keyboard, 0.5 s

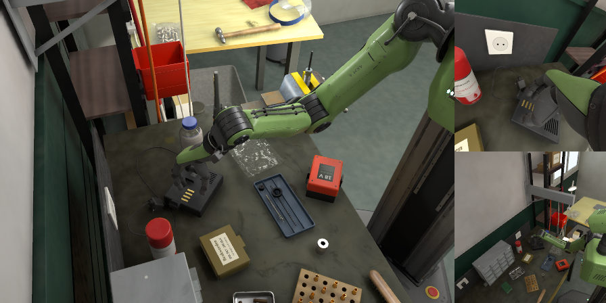R -92 815 591, -2 96 -28, -90 11 41, 43, tips 15 18 124, 23 76 125, 6 76 126, -10 40 66. Camera 1678, 0 75 66, 100 0 0

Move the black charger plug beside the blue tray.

> a76 f1 s6 k11 e16 j2
